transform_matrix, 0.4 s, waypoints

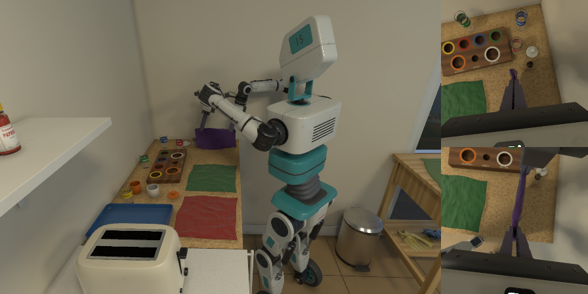R 484 40 162, 21 22 -95, 72 -69 0, 9. L 610 164 163, 22 23 -95, 72 -69 0, 2. Base. Camera -537 931 729, 70 -55 -45, -63 -78 -3
right matrix: 0.655 0.725 0.214 0.484 0.690 -0.689 0.221 0.040 0.307 0.003 -0.952 0.162; gripper: 0.009
left matrix: 0.657 0.722 0.217 0.610 0.685 -0.692 0.227 0.164 0.314 0.000 -0.949 0.163; gripper: 0.002
base: 0.000 0.000 0.000

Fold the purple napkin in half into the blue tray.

right matrix: 0.656 0.724 0.214 0.482 0.689 -0.690 0.220 0.042 0.307 0.003 -0.952 0.188; gripper: 0.005
left matrix: 0.657 0.722 0.217 0.607 0.685 -0.692 0.228 0.167 0.314 -0.001 -0.949 0.190; gripper: 0.000
